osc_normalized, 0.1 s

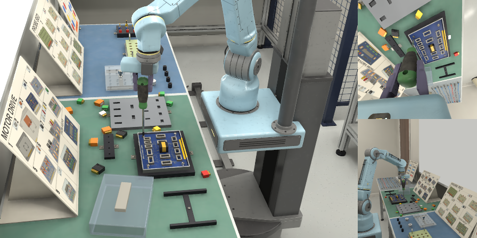R 437 276 200, 1 3 -100, -98 22 -1, 31. Base. Camera 562 1447 852, -16 -82 -54, -99 16 4

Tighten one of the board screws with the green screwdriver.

[0.000, 0.000, -0.015, 0.000, 0.000, -0.005, 0.99, 0.000, 0.000, 0.000]
